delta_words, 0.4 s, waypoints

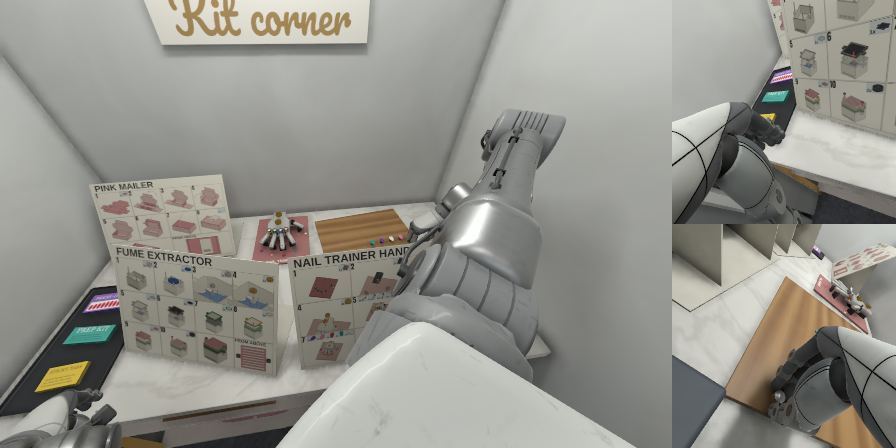R 319 635 597, 1 100 0, -99 1 -14, 13, tips 16 35 134, 26 65 136, 7 64 136, -11 44 71. L -414 527 59, 0 100 0, 80 0 -61, 104, tips 9 10 133, 25 -112 135, 6 -113 135, -11 -113 131. Base. Head -53 41. Camera 660, 0 66 75, 100 0 0

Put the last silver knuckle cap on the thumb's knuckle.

R right 0 close 13t501505500i500495499m500495499r500500499 L right 0 B500500500 E501500
